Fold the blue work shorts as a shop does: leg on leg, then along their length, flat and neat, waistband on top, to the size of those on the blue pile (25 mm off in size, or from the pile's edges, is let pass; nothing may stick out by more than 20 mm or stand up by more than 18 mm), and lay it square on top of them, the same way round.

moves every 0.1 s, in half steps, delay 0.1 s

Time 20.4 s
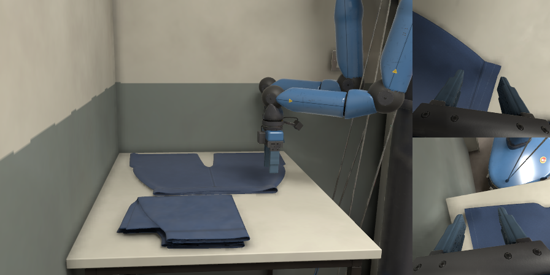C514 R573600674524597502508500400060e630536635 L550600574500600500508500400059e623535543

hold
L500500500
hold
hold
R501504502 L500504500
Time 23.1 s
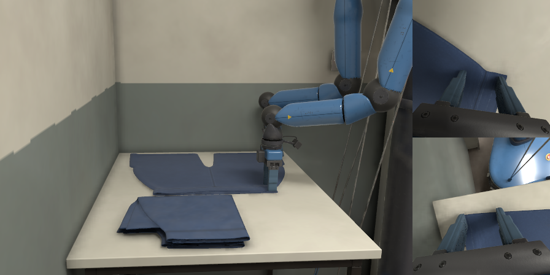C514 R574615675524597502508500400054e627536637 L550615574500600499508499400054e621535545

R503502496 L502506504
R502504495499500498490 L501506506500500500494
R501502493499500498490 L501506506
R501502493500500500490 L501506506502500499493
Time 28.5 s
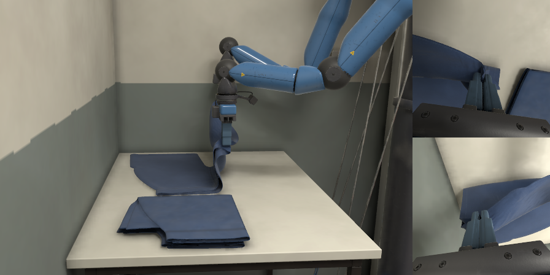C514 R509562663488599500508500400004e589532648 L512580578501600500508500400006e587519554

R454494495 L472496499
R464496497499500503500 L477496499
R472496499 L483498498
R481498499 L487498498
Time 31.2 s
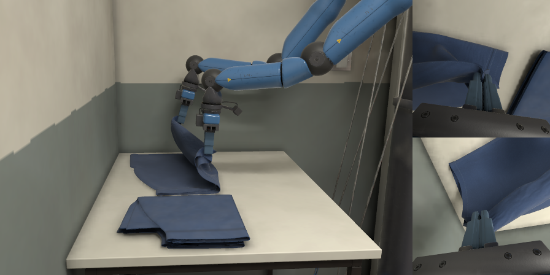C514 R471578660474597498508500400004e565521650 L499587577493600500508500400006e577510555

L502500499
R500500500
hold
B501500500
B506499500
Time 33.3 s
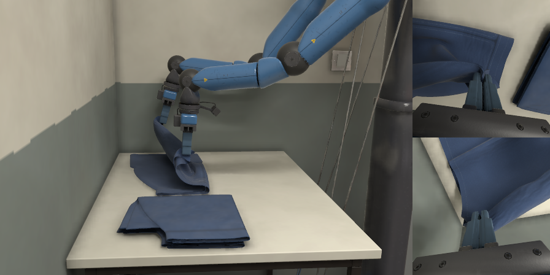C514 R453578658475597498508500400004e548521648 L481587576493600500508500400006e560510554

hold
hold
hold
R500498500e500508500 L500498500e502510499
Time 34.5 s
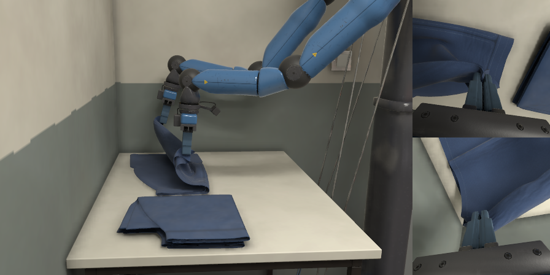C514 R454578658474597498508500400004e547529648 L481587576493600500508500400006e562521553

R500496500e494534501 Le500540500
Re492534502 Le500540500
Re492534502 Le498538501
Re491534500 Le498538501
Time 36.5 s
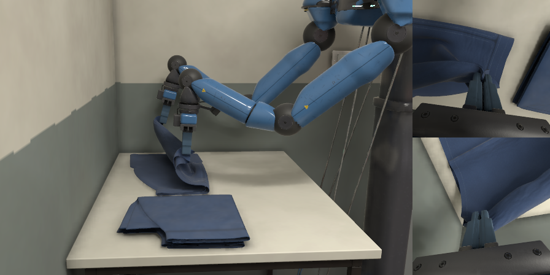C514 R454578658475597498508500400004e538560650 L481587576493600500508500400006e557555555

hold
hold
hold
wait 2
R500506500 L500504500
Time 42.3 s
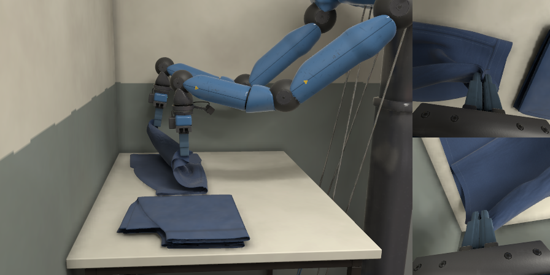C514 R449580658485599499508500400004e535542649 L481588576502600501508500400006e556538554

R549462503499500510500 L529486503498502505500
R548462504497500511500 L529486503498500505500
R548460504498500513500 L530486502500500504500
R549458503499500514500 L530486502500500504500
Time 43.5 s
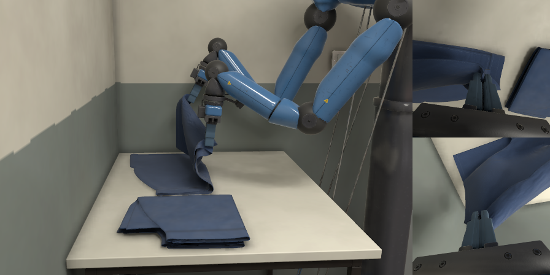C514 R483556660453588497508501400004e565561649 L500581577489599499507500400006e576554552

R552488504498500513500 L528498501500500504500
R547490502499500510500 L523500501500500504500
R538494502500500509500 L522500502500500504500
R530496502499500507500 L517498502500500504500
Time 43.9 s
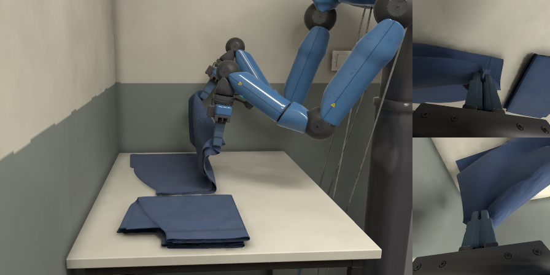C514 R494553661445584496508500400004e576565648 L506580578485599499507500400006e582557551

R526496502498502505500 L512500501
R519498501 L509500500
R509500500501500502500
hold
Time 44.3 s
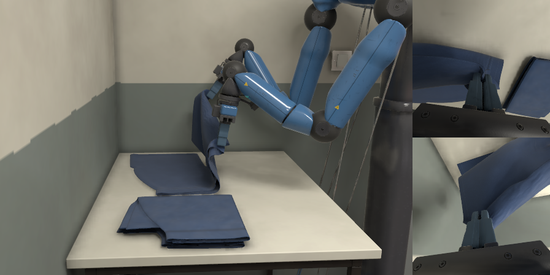C514 R500553661442581496507500400004e582566647 L510580578483599499507500400006e585559551

hold
hold
hold
R501498502 L500498500499500503500
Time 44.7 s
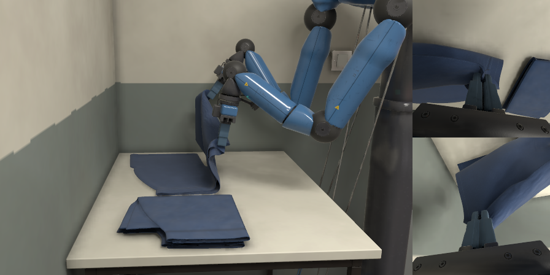C514 R500553661442581496507501400004e583567647 L510580578483599499507500400006e585559551

R503498501 L503498501
R503498501
hold
hold
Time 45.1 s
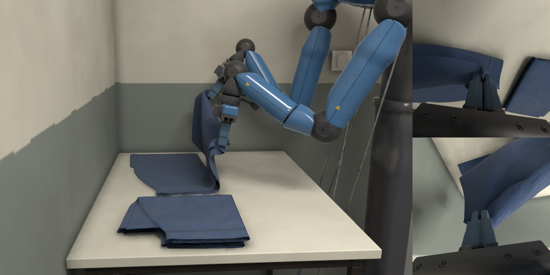C514 R500553661442581496507501400004e583567647 L510580578482598499507500400006e585559551

hold
hold
hold
hold
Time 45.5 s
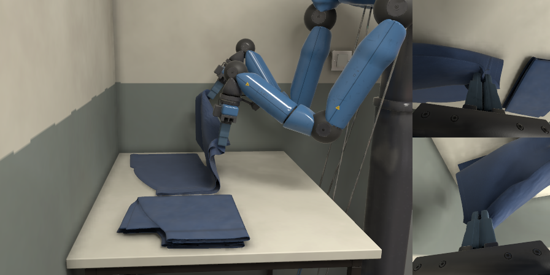C514 R500553661442581496507501400004e583567647 L510580578482598499507500400006e585559551

hold
hold
hold
hold
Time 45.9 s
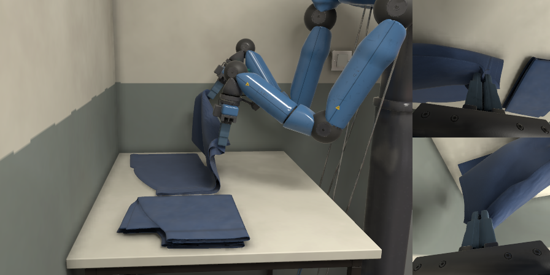C514 R500553661442581496507501400004e583567647 L510580578482598499507500400006e585559551

hold
hold
hold
hold
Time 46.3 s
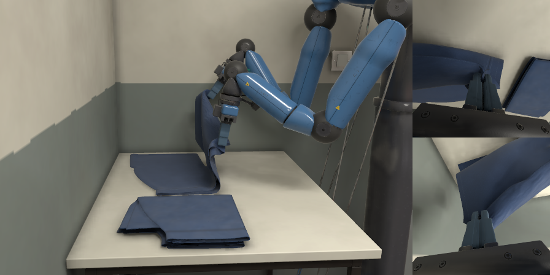C514 R500553661442581496507501400004e583567647 L510580578482598499507500400006e585559551

hold
hold
hold
R500506500499500498500 L500502500
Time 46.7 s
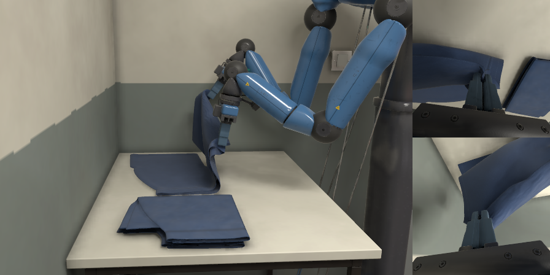C514 R500553661442581496507501400004e583567647 L510580578482598499507500400006e585559551

R500512500 L500506500
R500520500500500496500 L497510499501500497500
R500524500501500493500 L497512499
R498528501501500490500 L495512498501498497500
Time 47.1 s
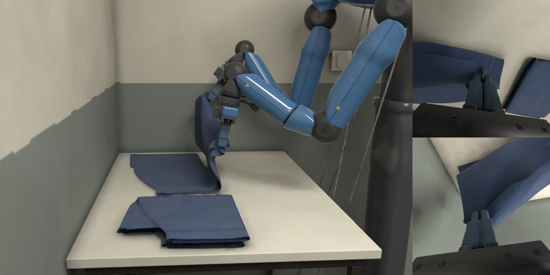C514 R500556661444583496508500400004e584567646 L509582578484599499507500400006e585559551

R496534500501500490500 L495516498
R493538499501500488500 L490518499501500497500
R491540500501500486500 L490518499500500496500
R487538500501500486500 L488516499499500494500
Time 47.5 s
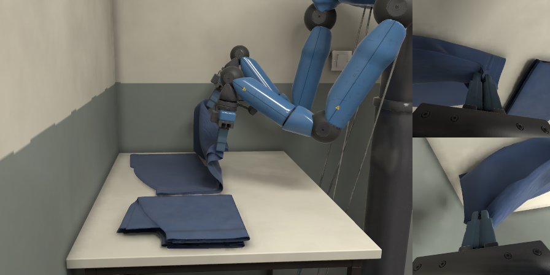C514 R499564661452588496508500400004e583567646 L508586578486599499508500400006e584559551

R481536499501500486500 L486516499501500493500
R474534498501502486500 L483516498501500493500
R468532499502502487500 L481516499501500493500
R462528498501500488500 L479514500501500493500
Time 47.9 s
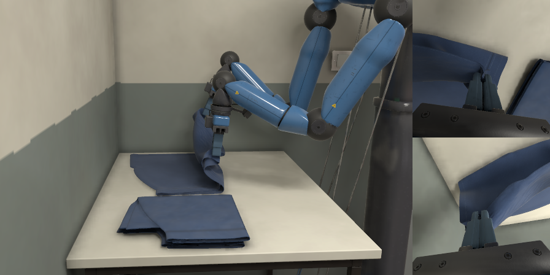C514 R494573661462592498507501400004e578565646 L504590578491600499508500400006e579556551

R460526497501500488500 L480514497501500493500
R460528497501500486500 L478512498501500493500
R460528497501500486500 L479512500501500493500
R460528497501500488500 L478512498502500495500
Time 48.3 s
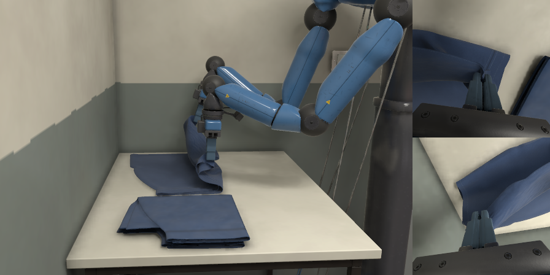C514 R485579661472596498508500400004e568562647 L500593577497600500508500400006e574553552

R461528496500500491500 L480514497502500495500
R462528498501500493500 L483514498500500496500
R463528499502500495500 L483514498500500496500
R464528497500500496500 L480514497
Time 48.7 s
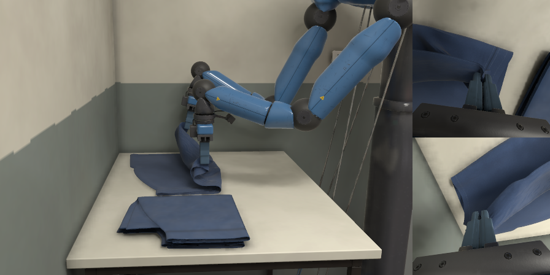C514 R477585660479598499508500400004e562560648 L496596577501600500508500400006e570550552

R464528497500500496500 L478514498501500497500
R462528498502500495500 L479514500
R462528498501500493500 L479514500501500497500
R462528498501500493500 L480514497500500496500
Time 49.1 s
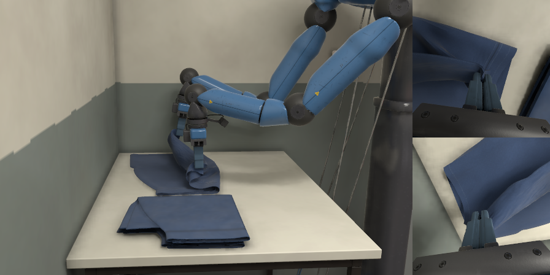C514 R468593659484599499508501400004e552555648 L491600577504600500508500400006e564545553

R462526498500500496500 L480512497
R462524498501500497500 L478512498
R461524496501500497500 L480512497500500500500
R460522497501500497500 L480510497
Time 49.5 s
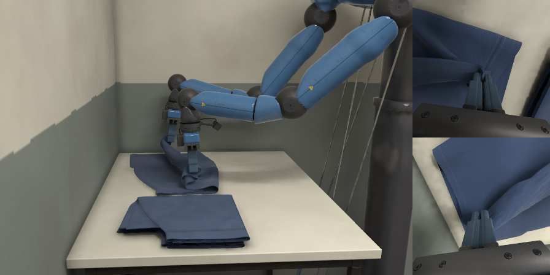C514 R459599659488599500508500400004e544549648 L486603576506600500508500400006e558540554

R461520499 L480512497501500502500
R465518498499502498500 L481510499500500504500
R470516498 L484508500
R474512498500500500500 L486506499
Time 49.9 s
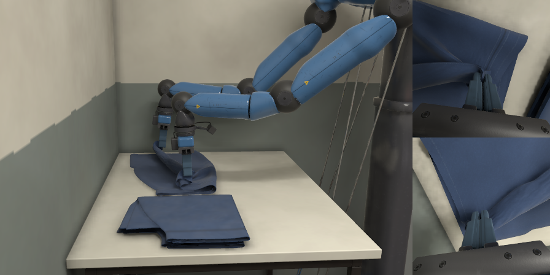C514 R452603658490600499508500400004e537543649 L482605576505600501508500400006e556537554

R478508498 L487506498
R484506500502500499500 L490504499499500503500
R488504499 L495502498
hold
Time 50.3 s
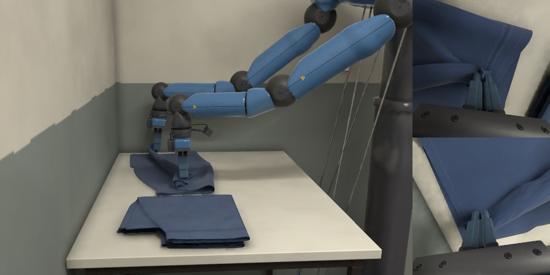C514 R447606658491600500508501400004e530536649 L479607575504600500508500400006e553534554

R498498501
hold
L500500500
hold
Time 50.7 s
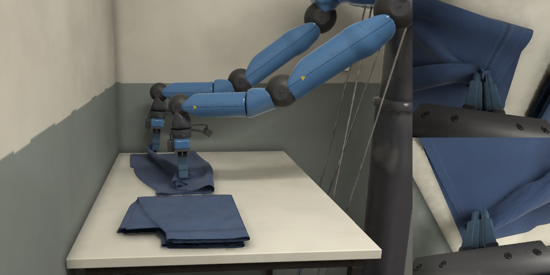C514 R446606658491600500508501400004e530535649 L479607575504600500508500400006e553534554

R500500500
L500498500
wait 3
R500498500500500500510 L500500500500500500503
R500500500500500500506
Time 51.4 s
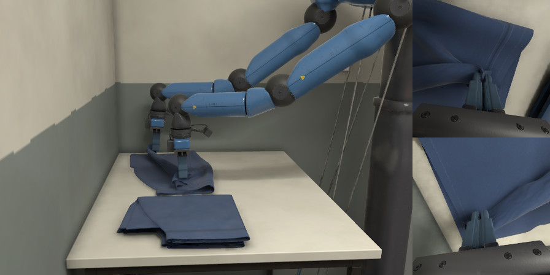C514 R446606658491600500508501400004e530535649 L479607575504600500508500400006e552533555

hold
hold
hold
hold
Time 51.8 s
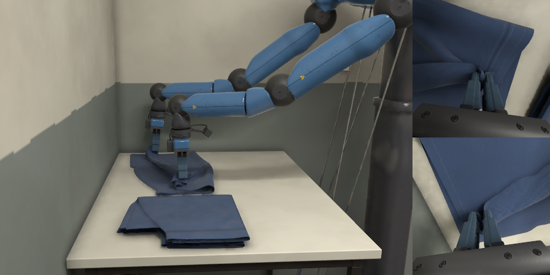C514 R446606658491600500508501400014e529535649 L479607575504600500508500400011e552533555

R500498500500500500497
hold
R500498500500500500513 L502498499500500500507
R502500504 L503498496
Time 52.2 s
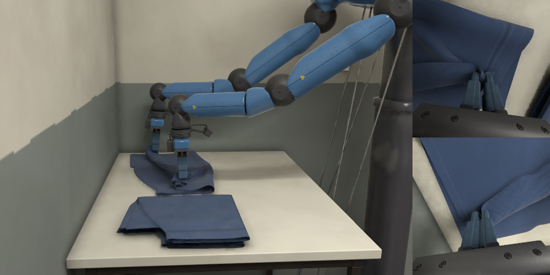C514 R446606658491600500508501400005e529535649 L479607575504600500508500400011e552533555

R499500507500500500522 L501500493500500500516
R500500509 L500500491
R500498509500500500526 L501500490500500500524
R500500509 L501500490
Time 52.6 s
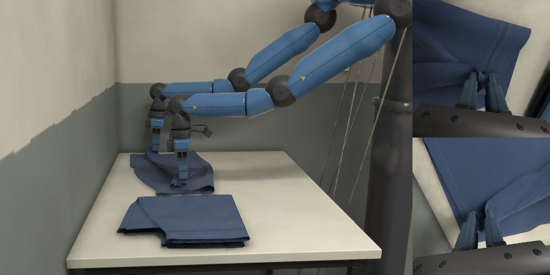C514 R446606659491600500508501400025e529535650 L479607574504600500508500400026e553534554

R500500509500500500509 L502500492500500500509
R500498509 L502498492
R499498510500500500508 L502498492500500500509
R499498510 L501500490
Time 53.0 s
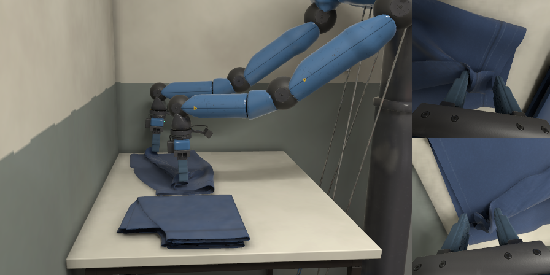C514 R446606661492600500508501400046e529534651 L479607572504600500508500400045e553535553

R500500509500500500509 L501500490500500500509
R500500509 L500498491
R500498509 L500498491
R500498509 L501500490
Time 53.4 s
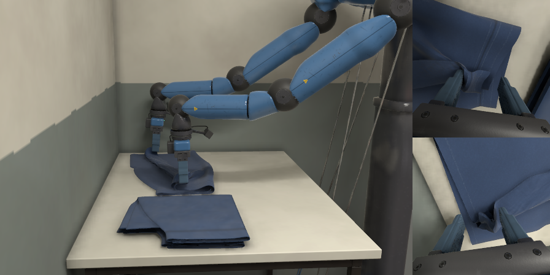C514 R446606663492600500508500400063e528533652 L479607570504600500508500400063e554536552

R500498509 L502500492
L502500495
R499500503
hold
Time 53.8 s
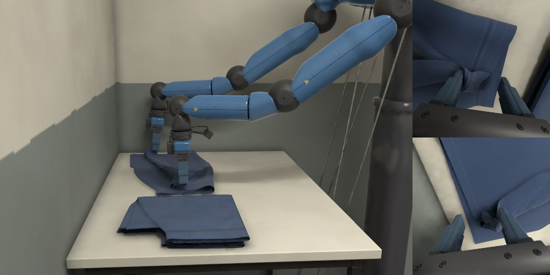C514 R445606665492600500508500400063e528533652 L479607568504600500508500400063e554537551

hold
R502490499 L500492500
R502480499 L500482500
R502468499 L502472499
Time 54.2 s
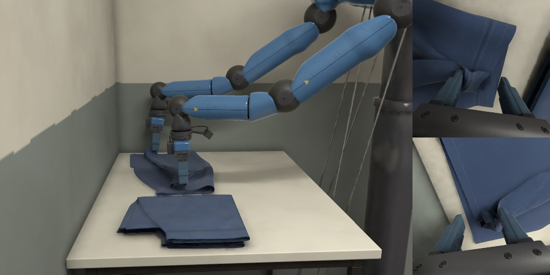C514 R445605665492600500508501400063e528533652 L479607568504600500508500400063e554537551

R500460500 L502466499
R500462500 L500466500
R502470499500500500505 L501470502500500500504
R506482494501500497500 L503478505
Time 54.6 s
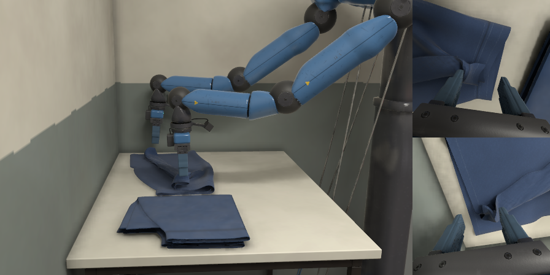C514 R445598665491600500508501400063e529534652 L479600568503600500508500400063e555538551

R511492487500500496509 L503486510501500502508
R517496482500500496500 L505490518
R523496476500500496503 L509492525499500503503
R530494468500500496500 L511492533
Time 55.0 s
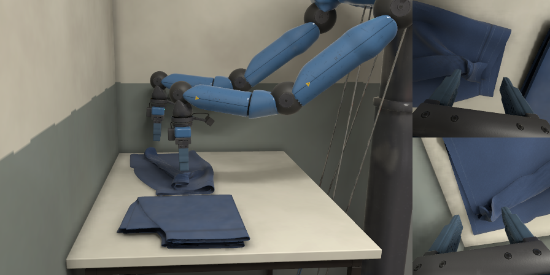C514 R448595663494600500508501400072e530536651 L480596571503600501508500400071e556539551

R535496460500500496503 L513494541500500500503
R541498453500500496500 L516494546501500502500
R543498449500500496504 L518496550499500503504
R542498452500500496500 L517496548
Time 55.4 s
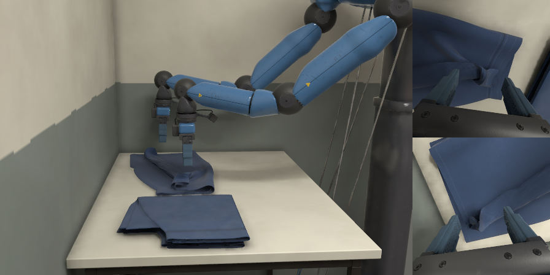C514 R456595653497600500508500400082e538545645 L483595581501600500508500400081e559540557

R538498457500500496503 L516496546500500500503
R530500468 L510498535
R522502477 L506500524
R509500488 L505500513501500502500
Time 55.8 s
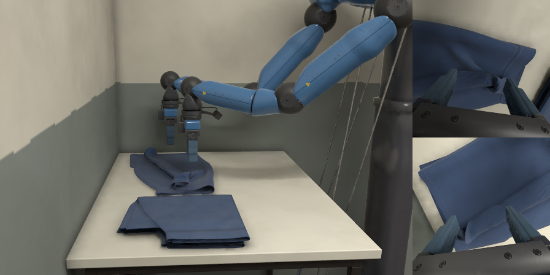C514 R463594645499600500508500400085e543548642 L486594589501600500508500400084e560539560

hold
hold
hold
hold
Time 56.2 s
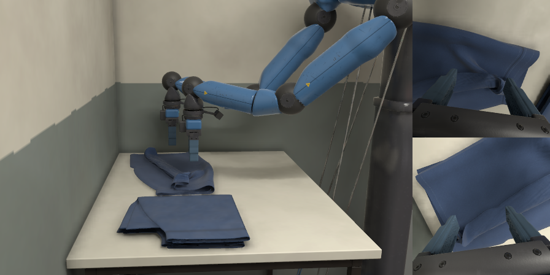C514 R465594643500600500508500400085e543549642 L486595591500600500508500400084e560540560

R502500499 L500498500
R502504499
R500512500e499512498 L500498500e498510501
R500520500e497522499 Le498522501
R500528500e497530499 Le496528502
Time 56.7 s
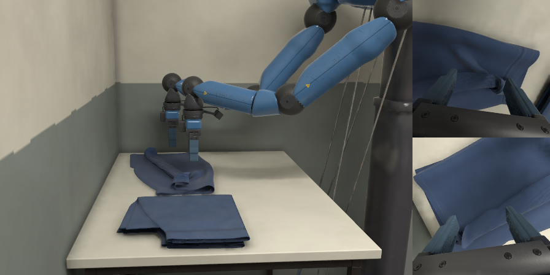C514 R465597643500600500508500400085e544550642 L487595591500600500508500400084e560541560

R500532500e499534498 Le496530502
R500534500e500536500 Le495530503
R500532500e500536500 Le495530503
R500530500e497534499 Le495528503
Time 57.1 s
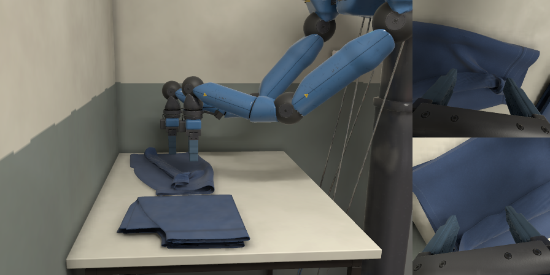C514 R465604643500600500508500400085e544558642 L486594591500600500508500400084e560547561

R502528499e500530500 Le495524503
R500522500e500522500 L500500500e496516502
R500514500e500512500 Le496510502
hold
